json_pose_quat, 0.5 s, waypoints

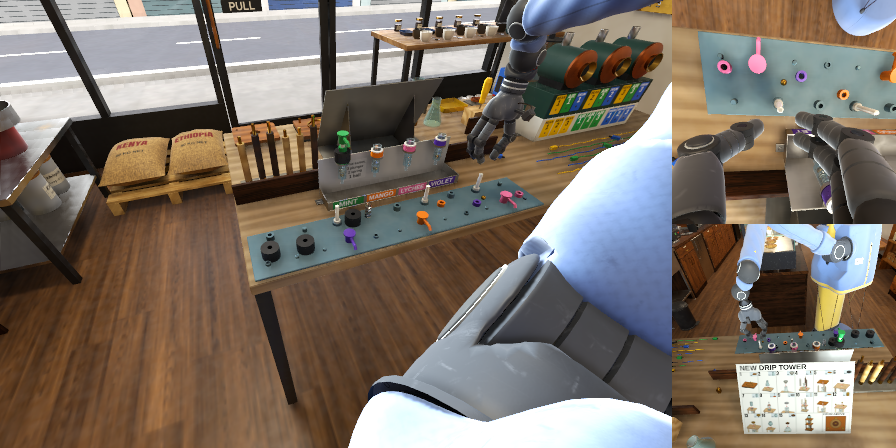R 381 -957 931, 2 11 -99, 42 90 11, 40, tips 0 -38 177, 15 24 178, -15 24 179. Base. Camera 112 -68 1374, 54 -52 -66, -70 -71 0
{"arm": {"position": [0.381, -0.957, 0.931], "rotation": [0.001, -0.217, -0.975, -0.055], "gripper": 0.040, "thumb": [0.000, -0.038, 0.177], "index": [0.015, 0.024, 0.178], "middle": [-0.015, 0.024, 0.179]}, "base": [0.000, 0.000, 0.000]}

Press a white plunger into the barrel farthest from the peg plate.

{"arm": {"position": [0.376, -0.957, 0.903], "rotation": [0.001, -0.217, -0.975, -0.054], "gripper": 0.019, "thumb": [0.000, -0.022, 0.176], "index": [0.015, 0.019, 0.177], "middle": [-0.015, 0.019, 0.177]}}
